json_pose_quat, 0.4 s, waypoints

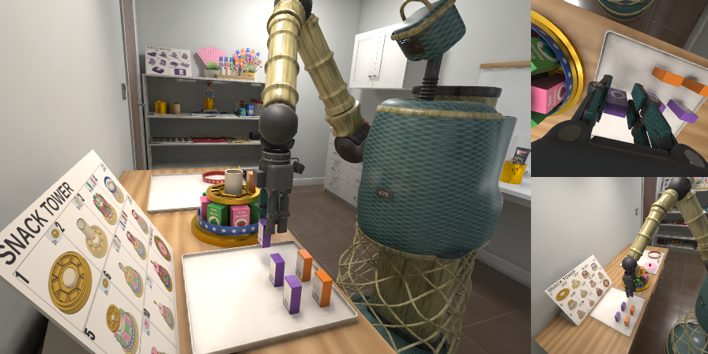R 612 -37 105, 0 0 -100, 27 96 0, 35. Camera 1007 442 400, -58 -76 -29, -80 60 5
{"arm": {"position": [0.612, -0.037, 0.105], "rotation": [0.001, -0.137, -0.991, -0.001], "gripper": 0.035}}

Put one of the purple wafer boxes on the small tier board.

{"arm": {"position": [0.580, -0.157, 0.207], "rotation": [0.000, 0.098, -0.995, 0.002], "gripper": 0.033}}
